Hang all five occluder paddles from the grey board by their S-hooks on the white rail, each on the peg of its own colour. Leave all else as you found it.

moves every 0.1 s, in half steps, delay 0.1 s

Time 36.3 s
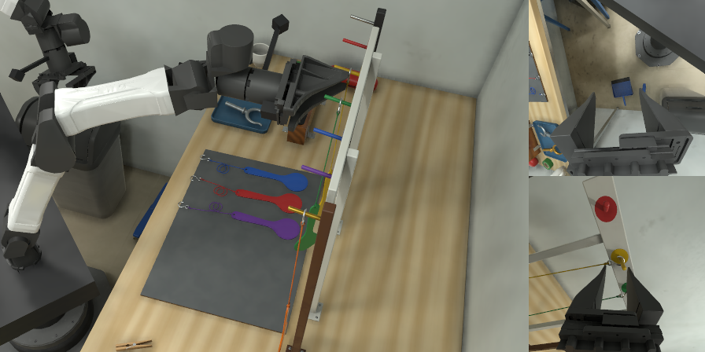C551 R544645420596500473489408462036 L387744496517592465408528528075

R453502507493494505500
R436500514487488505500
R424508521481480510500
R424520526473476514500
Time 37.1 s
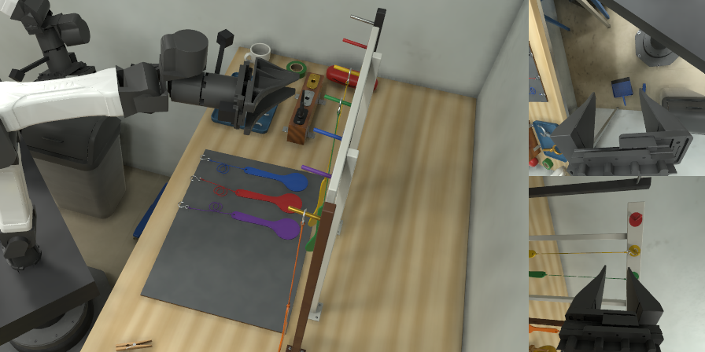C551 R523653426599510493509401486036 L387744496517592465408528528075

R442564531470472521500
R443566530469472520500
R446566532469472520500
R447566533469472520500
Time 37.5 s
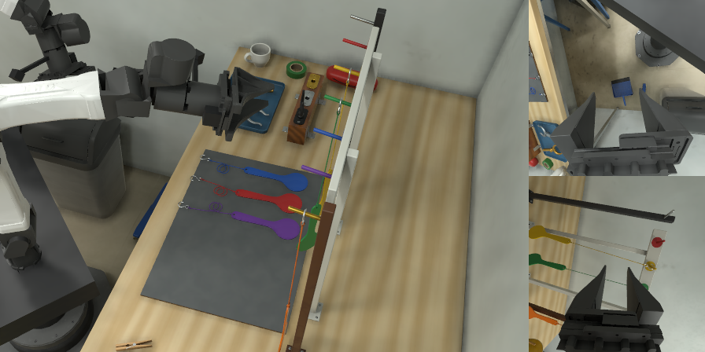C551 R513666432597524507523403508036 L387744496517592465408528528075

R449566533471470519500
R452568531472470521500
R454570530472470521500
R454570530471470519500
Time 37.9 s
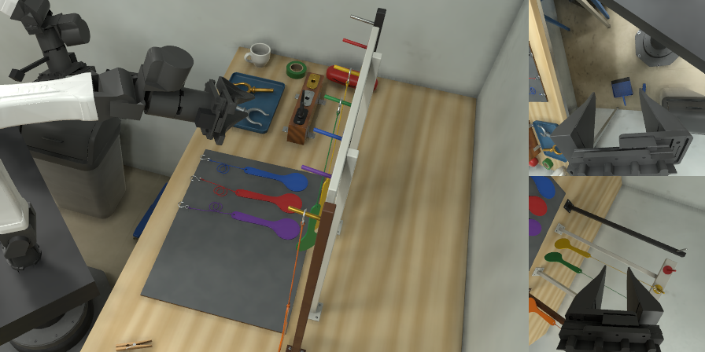C551 R504678438591538518532410531036 L387744496517592465408528528075

R454574530471470519500
R454574530472470521500
R458574529472468521500
R460578528472468521500
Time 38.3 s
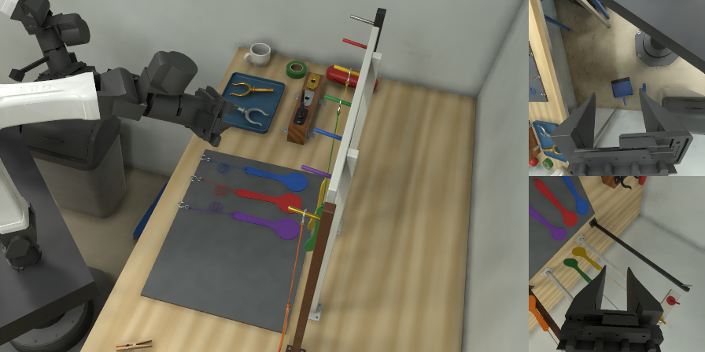C551 R496691443581553526534422552036 L387744496517592465408528528075

R464584528472468521500
R465584530474468520500
R465584530474468522500
R464582528474468522500
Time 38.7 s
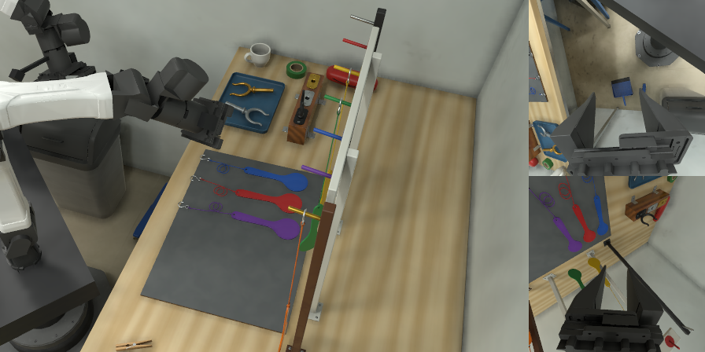C551 R490705448568567531530437571036 L387744496517592465408528528075

R466580527473468522500
R468578527474468520500
R469578528474468522500
R468580527474470522500
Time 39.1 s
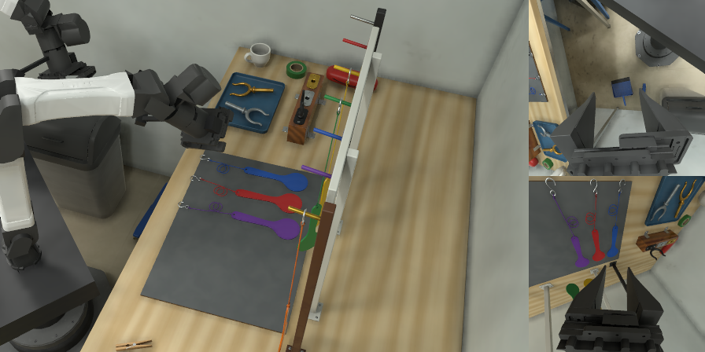C551 R484720453551581530522454586036 L387744496517592465408528528075

R472580525474470522500
R473582522474470522500
R476584521474468522500
R480586519473468524500
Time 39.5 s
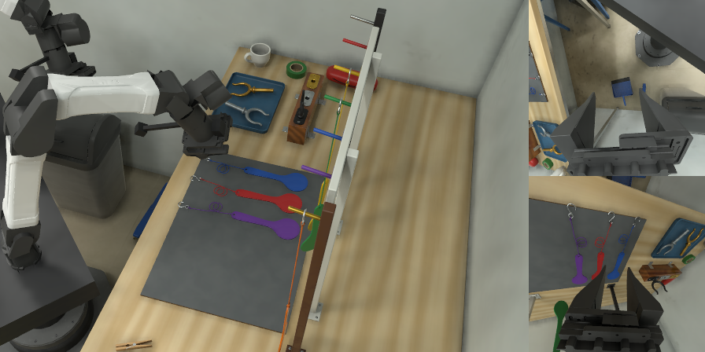C551 R479735457534591524510471595036 L387744496517592465408528528075

R482588519473470524500
R483588516473472524500
R486582513472472525500
R489572509473474524500
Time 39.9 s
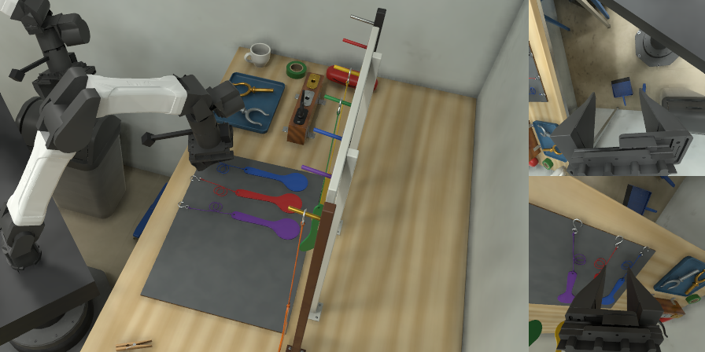C551 R476751460516598513495488599036 L387744496517592465408528528075

R494558507476478521500
R493544503481484517500
R496528502
R496514502495496504500
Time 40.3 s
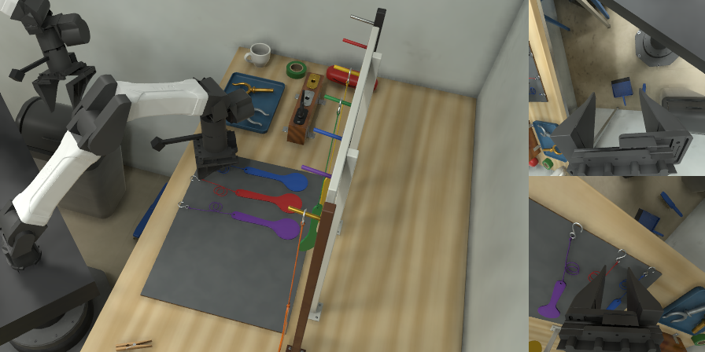C551 R475761462503600501483500599036 L387744496517592465408528528075

hold
R500504500
hold
hold
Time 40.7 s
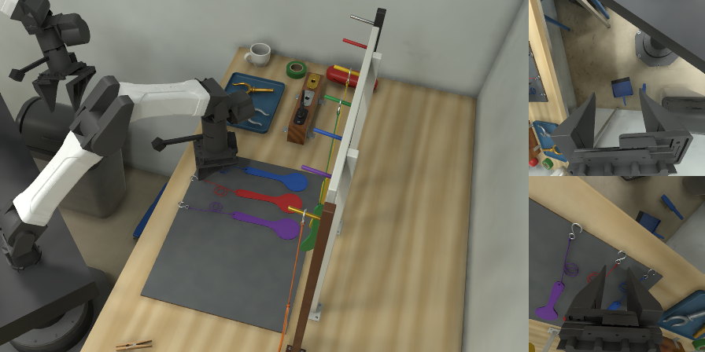C551 R475761462502600500483500599036 L387744496517592465408528528075

hold
hold
hold
hold
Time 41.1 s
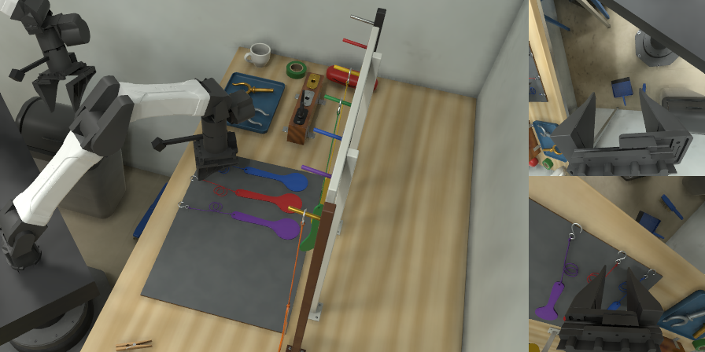C551 R474761462502600500483500599036 L387744496517592465408528528075

hold
hold
hold
R502518504
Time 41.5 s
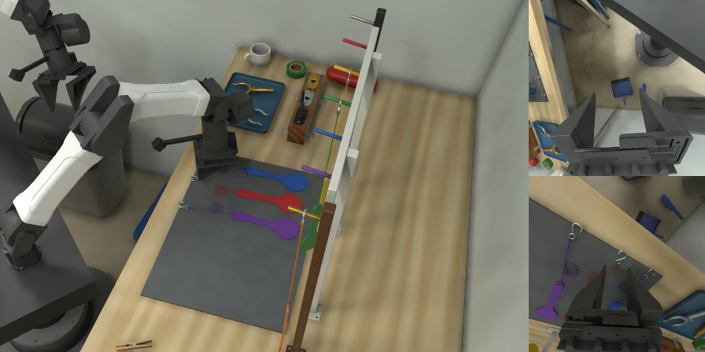C551 R474761462502600500483500599036 L387744496517592465408528528075

R503530507
R502536504496500502500
R497532499
R497524499
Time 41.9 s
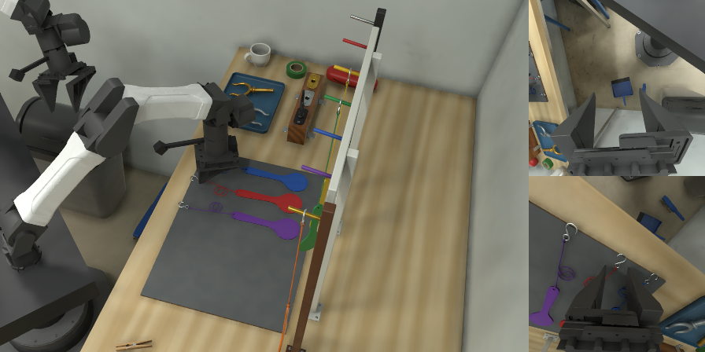C551 R475766462501600499483501599036 L387744496517592465408528528075

R496520502
hold
hold
hold
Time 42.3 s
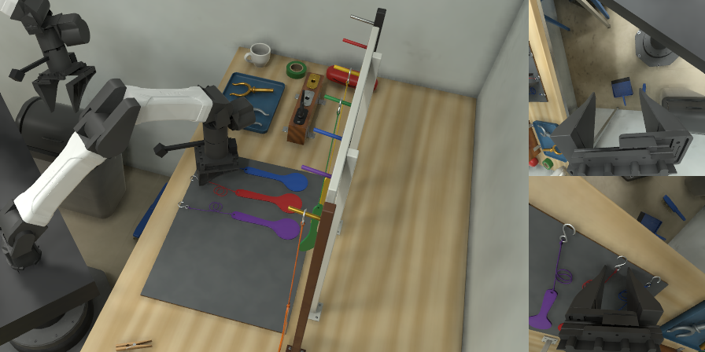C551 R475768462501600499483501599036 L387744496517592465408528528075

R498512501498500501464
hold
hold
R498512501
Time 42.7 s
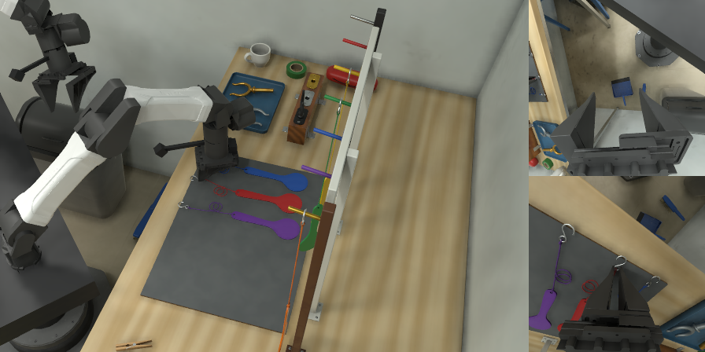C551 R475768462501600499483501599009 L387744496517592465408528528075

hold
hold
hold
hold
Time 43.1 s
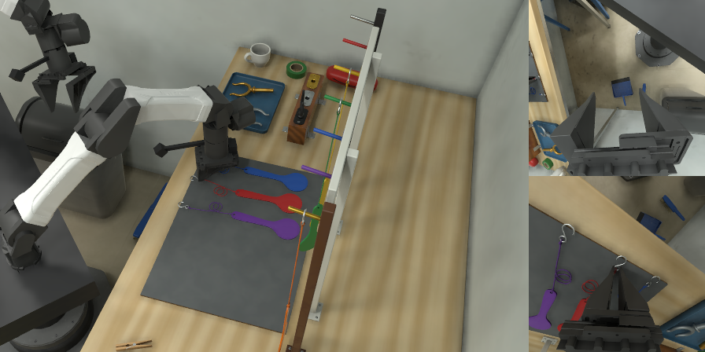C551 R475767462501600500483501599009 L387744496517592465408528528075

R511488495505502496500
R525460492516504491500
R539426490526506485500
R553400486533510480500
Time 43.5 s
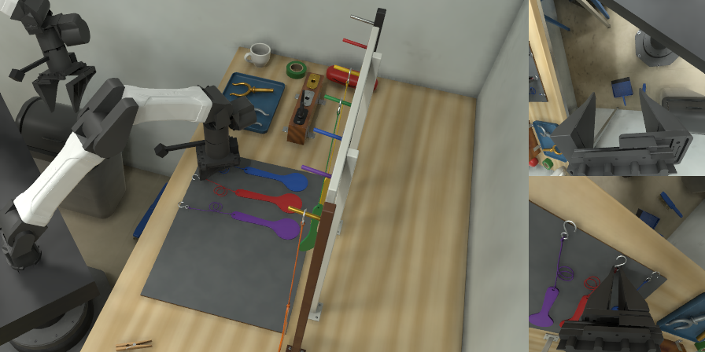C551 R477764461503600505484496599009 L387744496517592465408528528075

R560388483537512475500
R560390479540514477500
R559394480538514477500
R559398481536514478500
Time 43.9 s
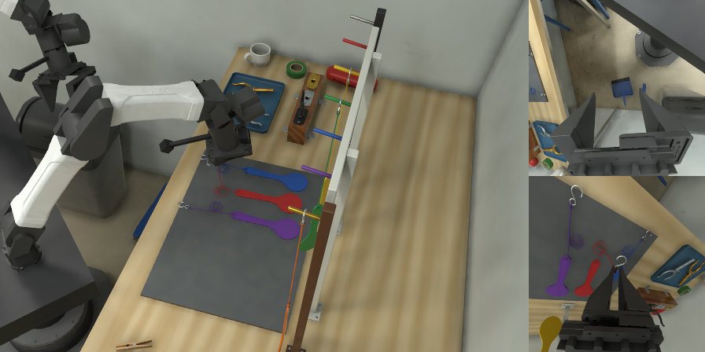C551 R488745458519594527490474596009 L387744496517592465408528528075

R559398481534514479500
R561394481534516479500
R566386481536518476500
R564382482536520476500
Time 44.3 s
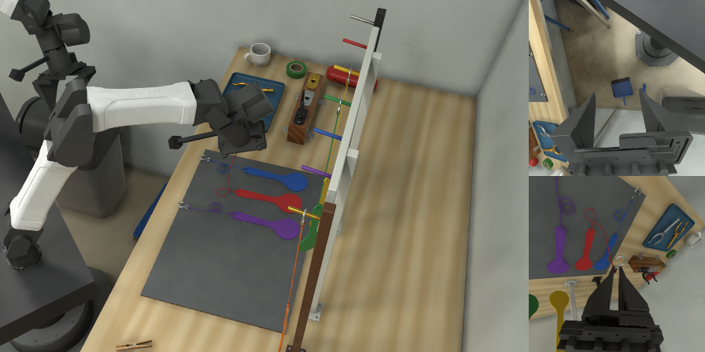C551 R499728455534583544495455589009 L387744496517592465408528528075

R565382483536522476500
R563384484536522476500
R560386483536524476500
R556388483534524479500
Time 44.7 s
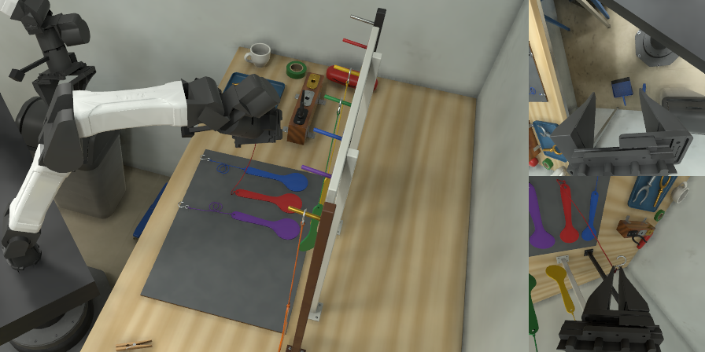C551 R511708451551566554499437578009 L387744496517592465408528528075

R555386481533524482500
R555384481533526482500
R553384482533526482500
R550388485533526482500
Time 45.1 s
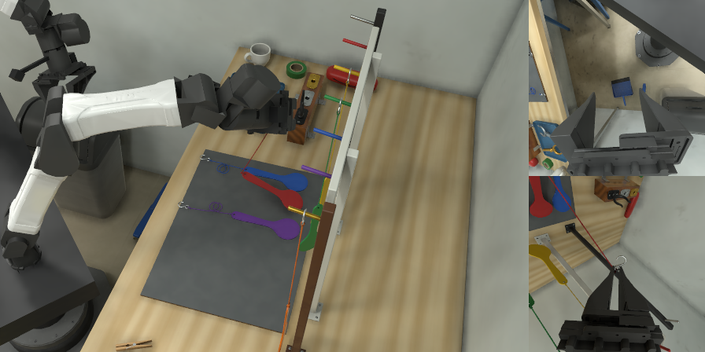C551 R521689448567548556503422563009 L387744496517592465408528528075

R547392487532528484500
R543394488533528486500
R541398489534528488500
R538400488534530488500
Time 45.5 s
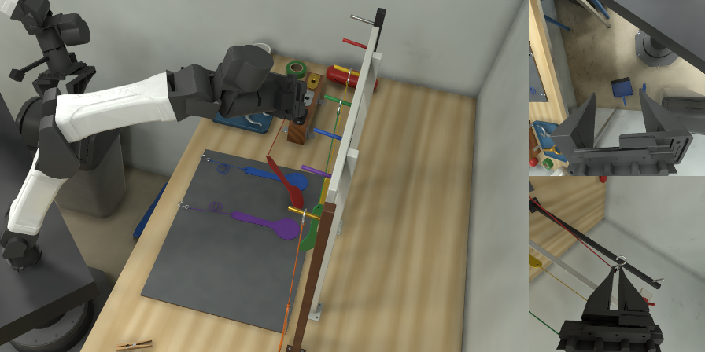C551 R529669446580529552504411544009 L387744496517592465408528528075

R535404485532530489500
R532410482533530490500
R526426489535528490500
R522444495535528490500
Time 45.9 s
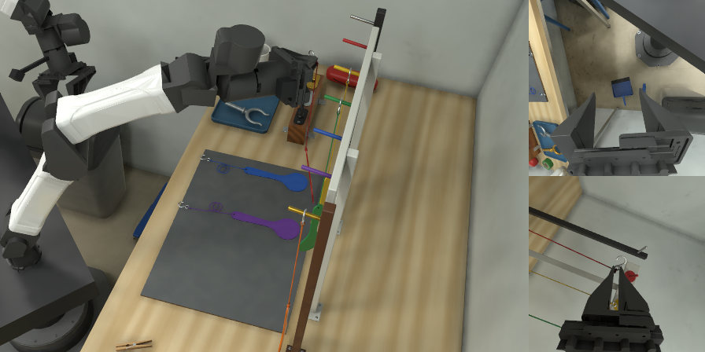C551 R535652443591514540505403524009 L387744496517592465408528528075

R514460498535528490500
R508468499535526490500
R503470497535528490500
R502470495536528487500
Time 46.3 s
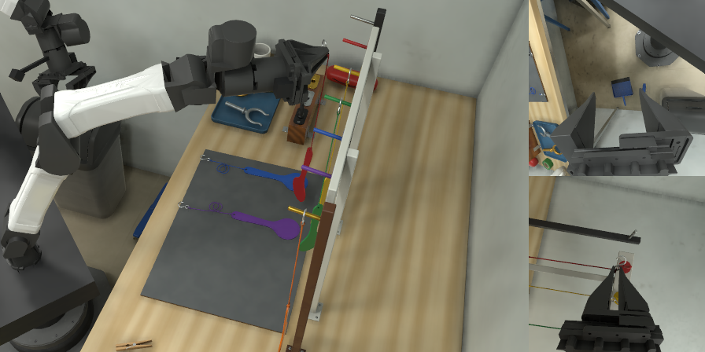C551 R538647443597503525503400502009 L387744496517592465408528528075

R502474495536528487500
R502480495536528487500
R503484497535528490500
R503488497535528490500
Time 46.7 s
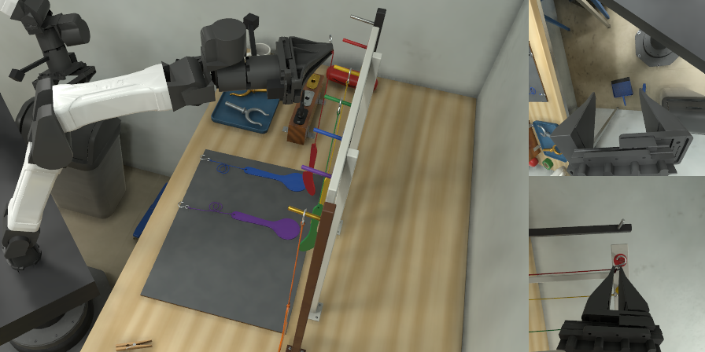C551 R540645442600493506495402480009 L387744496517592465408528528075

R505488496535528490500
R507492495535526490500
R508502499527520493500
R509504501517514495500
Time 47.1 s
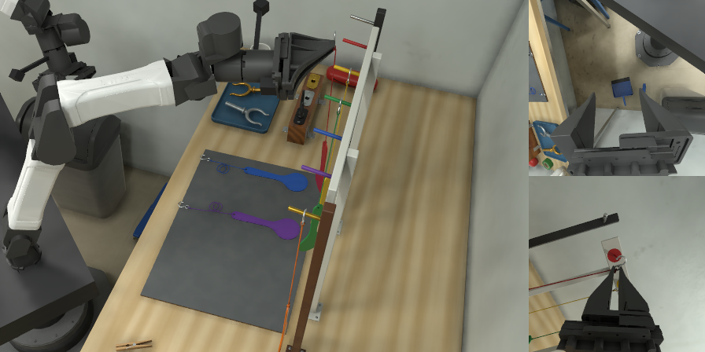C551 R541643441598488487484409461009 L387744496517592465408528528075

R505502502
hold
hold
hold
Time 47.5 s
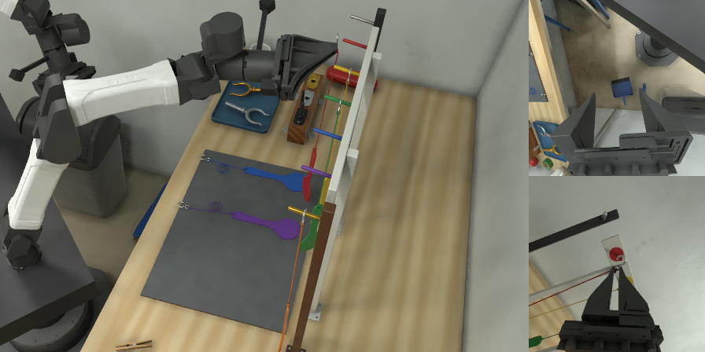C551 R542644441598488482482411458009 L387744496517592465408528528075

hold
hold
hold
hold
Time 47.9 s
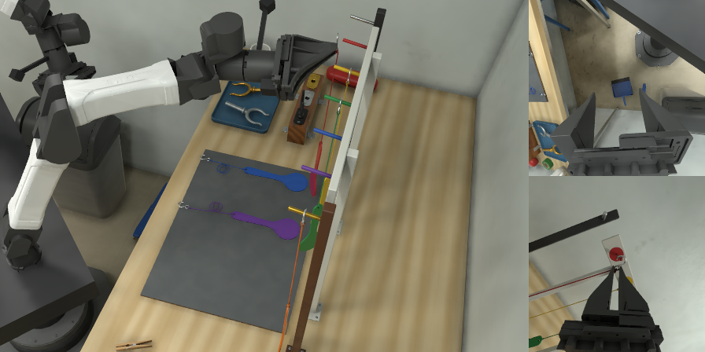C551 R542644441598488482482411458009 L387744496517592465408528528075

hold
hold
hold
hold
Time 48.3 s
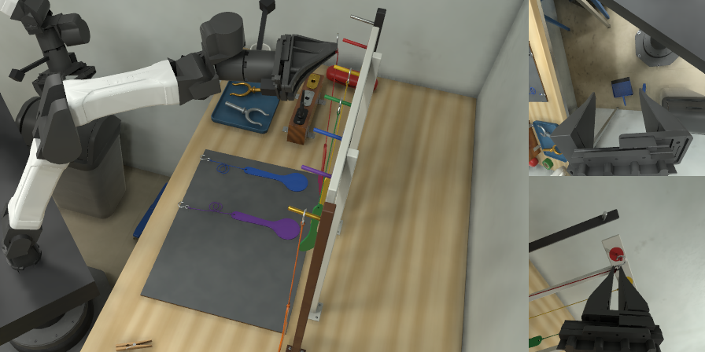C551 R542644441598488482482411458009 L387744496517592465408528528075

hold
hold
hold
hold
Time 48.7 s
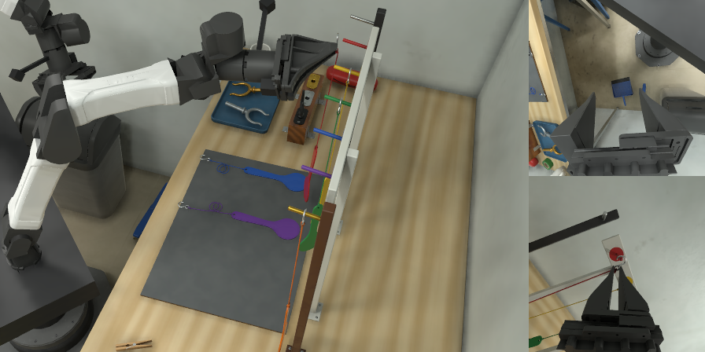C551 R542644441598488482482411458009 L387744496517592465408528528075

hold
hold
hold
hold
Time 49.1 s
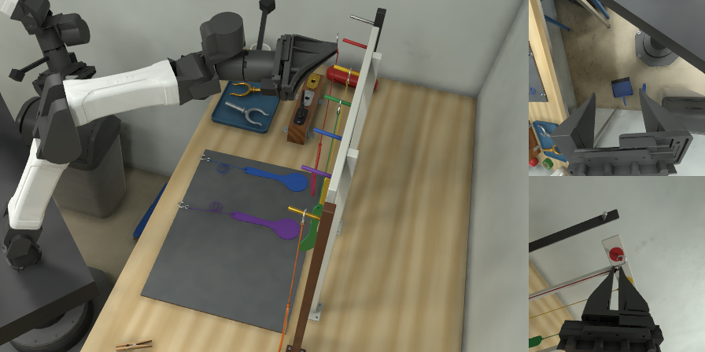C551 R542644441598488482482411458009 L387744496517592465408528528075

hold
hold
R507496495
R513496490
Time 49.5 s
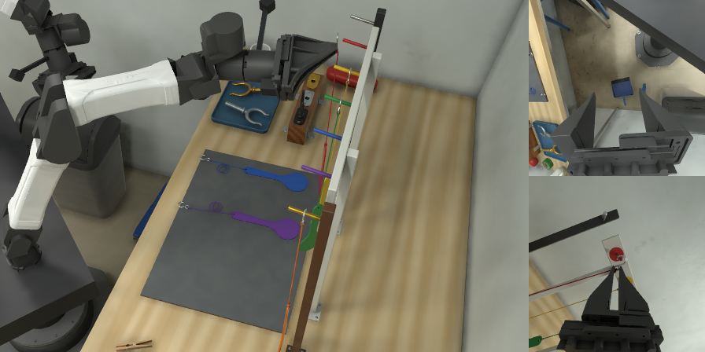C551 R542644441598488482482411458009 L387744496517592465408528528075

R517496493
R518496490
R519498488
R522502486
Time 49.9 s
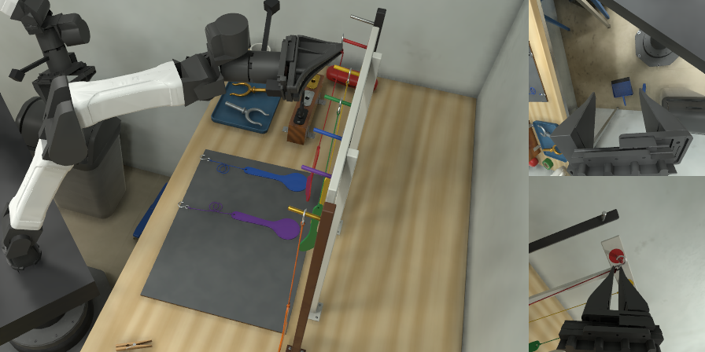C551 R545644440598488482481411458009 L387744496517592465408528528075

R523504488
R524506490502500499500
R520504491
R518502492
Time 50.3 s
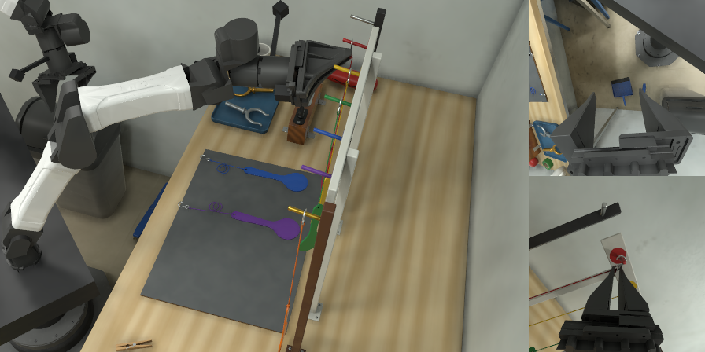C551 R549645437598488482481411458009 L387744496517592465408528528075

hold
hold
hold
hold
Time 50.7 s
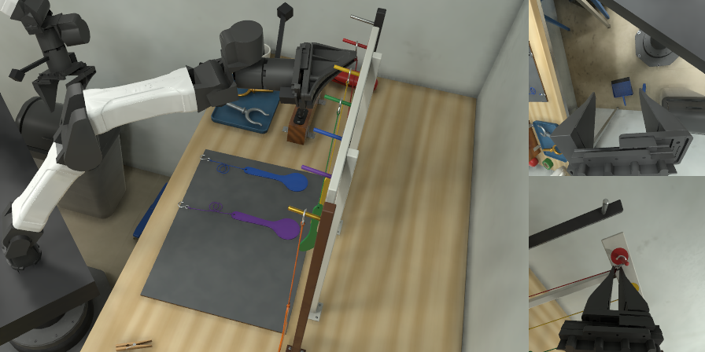C551 R550646437598488482481411458009 L387744496517592465408528528075

hold
hold
hold
hold
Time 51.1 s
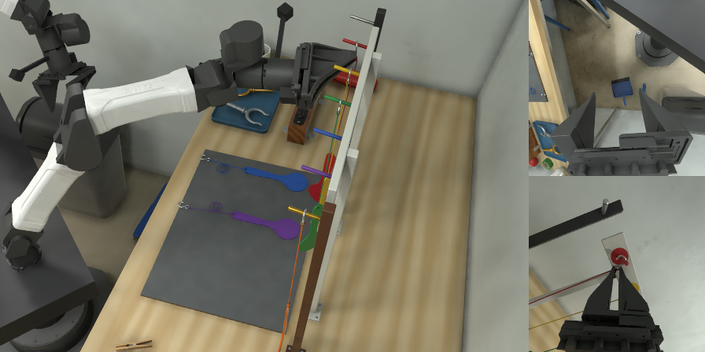C551 R550646437598488482481411458009 L387744496517592465408528528075

hold
hold
hold
R504500498502500499527
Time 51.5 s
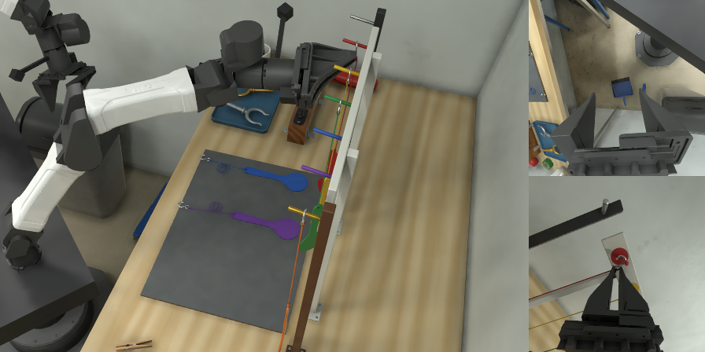C551 R550646437598488482481411458009 L387744496517592465408528528075

hold
hold
hold
hold
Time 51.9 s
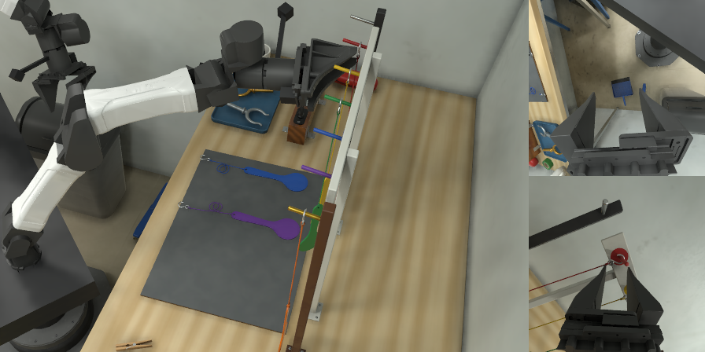C551 R550645437598488482481411458036 L387744496517592465408528528075

hold
hold
hold
R496500500
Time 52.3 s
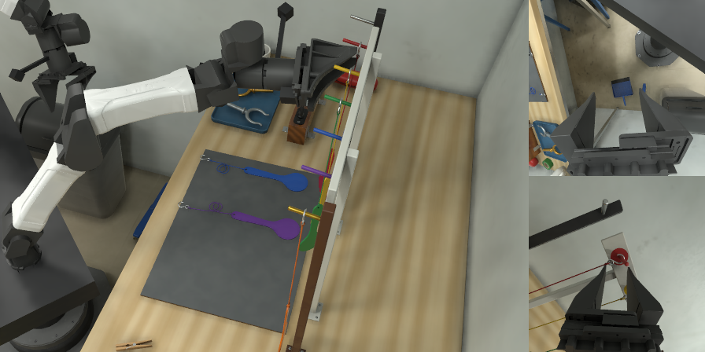C551 R550645437598488482481411458036 L387744496517592465408528528075

R488500503
R478504500
R466502506501500502500
R447500514497496508500
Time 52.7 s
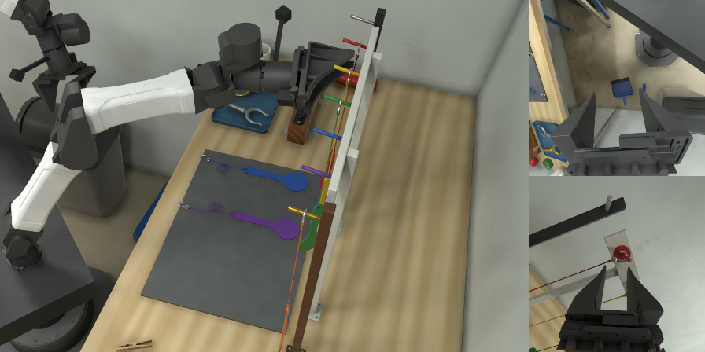C551 R548647437598488481482411458036 L387744496517592465408528528075

R432500520493490514500
R419512524490486522500
R410532527486484528500
R411554531482482534500
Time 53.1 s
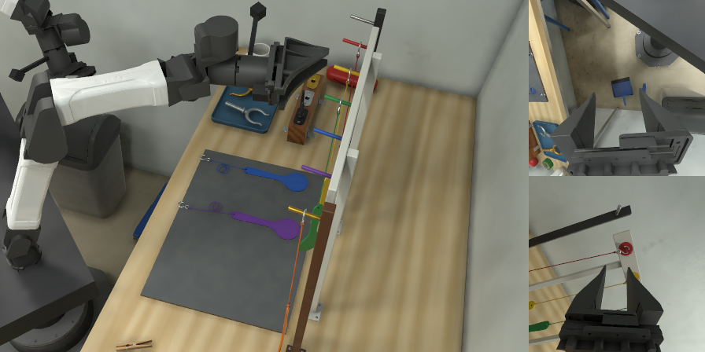C551 R536649441599498488494408461036 L387744496517592465408528528075

R417572535481480536500
R422582537479480537500
R428586539479478537500
R429584539480478535500
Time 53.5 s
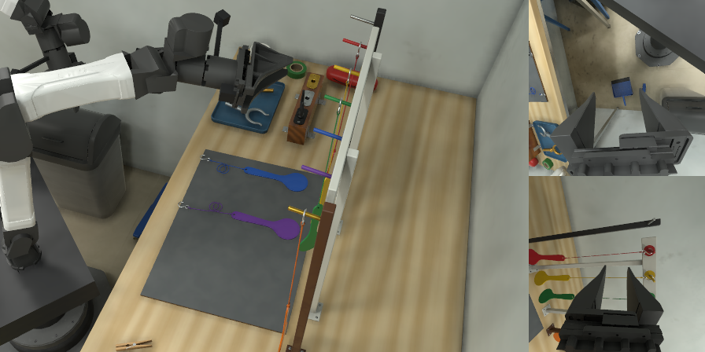C551 R521662448598520499519405474036 L387744496517592465408528528075

R431582538482478534500
R434584539482478534500
R438586539482478534500
R440590538480476535500
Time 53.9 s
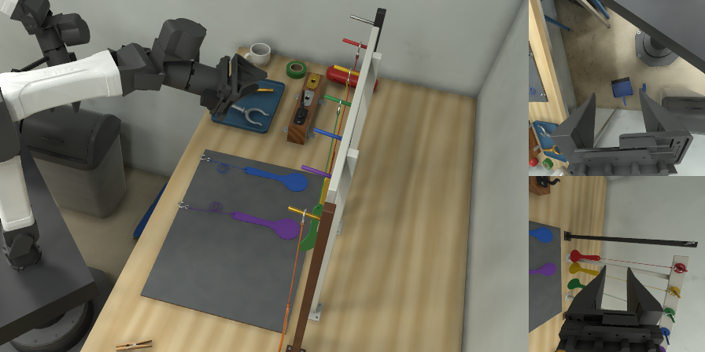C551 R510678455590542508543410489036 L387744496517592465408528528075

R442594538480476535500
R444594537482476534500
R448600535482476534500
R451606534481476536500
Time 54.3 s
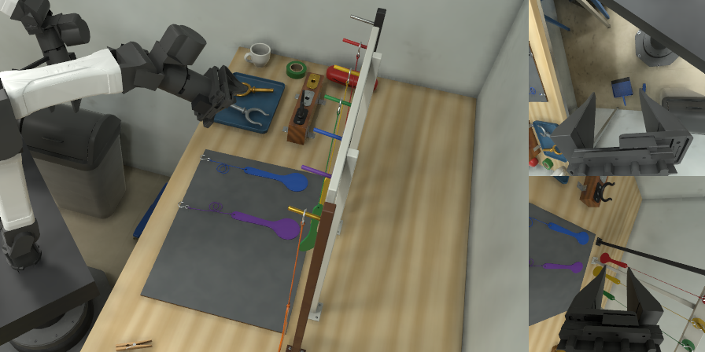C551 R499694462578561515561421507036 L387744496517592465408528528075

R456610534479476537500
R458610533479476537500
R458604535480476535500
R460598534482478534500
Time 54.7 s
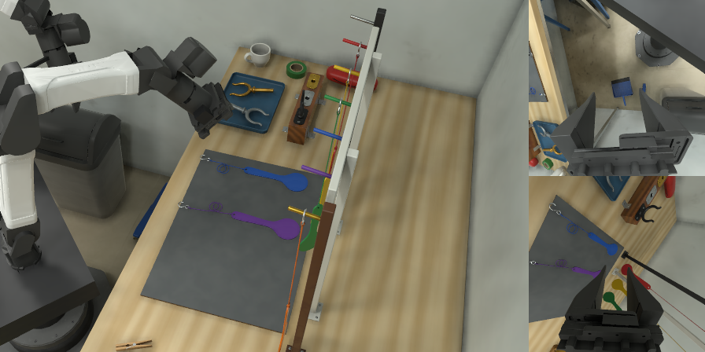C551 R491714467559579516575439526036 L387744496517592465408528528075

R460598534482478534500
R464604533483476536500
R467608529483476536500
R472610525483476536500
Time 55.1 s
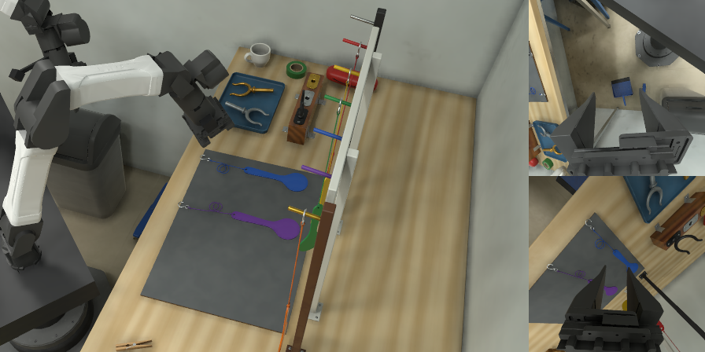C551 R485733473538592513581460543036 L387744496517592465408528528075

R473608522480478535500
R477602516481478536500
R481590510482478534500
R486574508485482530500
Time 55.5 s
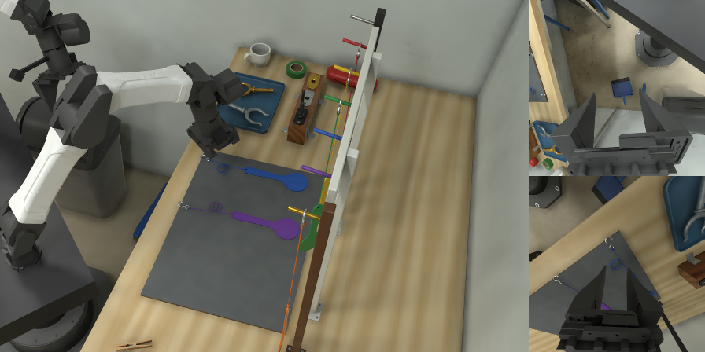C551 R481752477515599505580485558036 L387744496517592465408528528075

R490558507488486523500
R493536505493492514500
hold
R496508502
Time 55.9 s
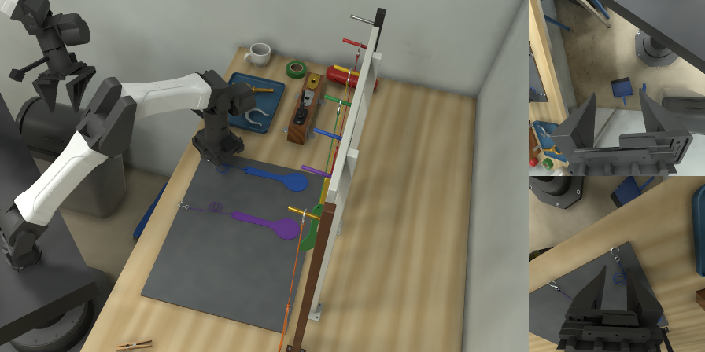C551 R479761477503600499577498564036 L387744496517592465408528528075

R497504503
hold
hold
hold
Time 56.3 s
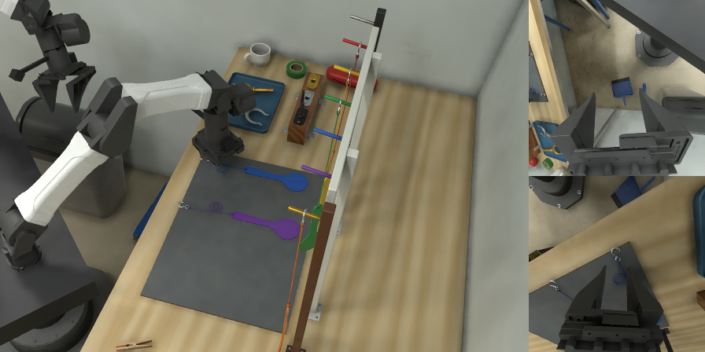C551 R479761477503600499577499564036 L387744496517592465408528528075

hold
hold
R498522505
R497536508502500504500
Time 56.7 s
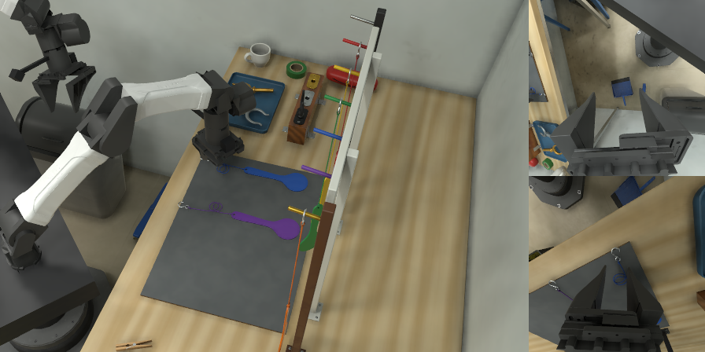C551 R479761477503600499577499564036 L387744496517592465408528528075

R496540506
R493534505499500503500
R494526502
R494520502
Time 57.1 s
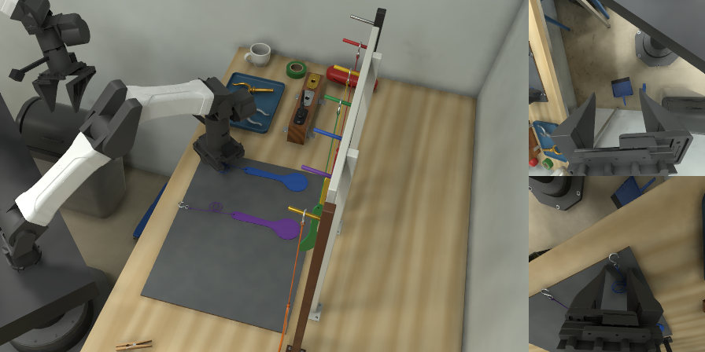C551 R479767478502600499577499564036 L387744496517592465408528528075

hold
R496512500
hold
R494514500
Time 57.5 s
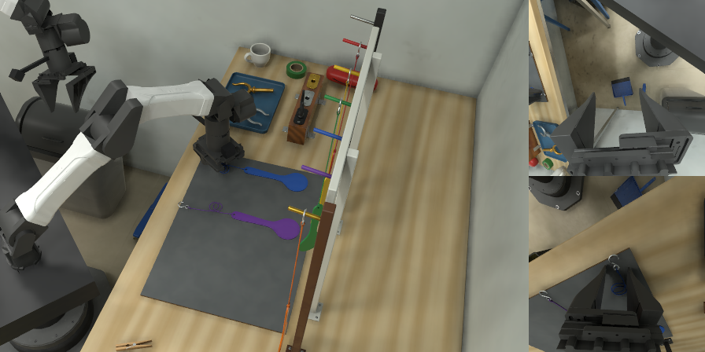C551 R480767478502600500577499564036 L387744496517592465408528528075

hold
hold
hold
R494514500499500503464
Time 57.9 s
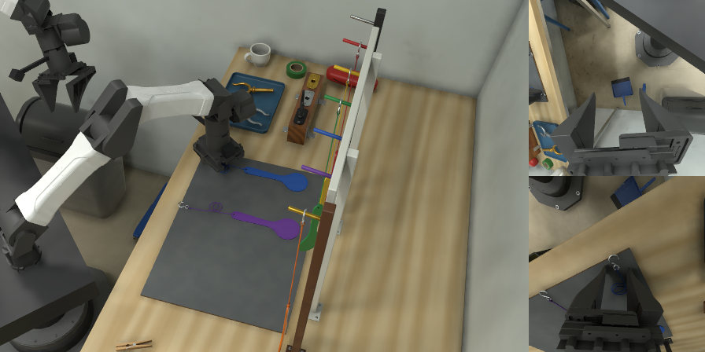C551 R479767478502600500577499564036 L387744496517592465408528528075

hold
hold
hold
hold
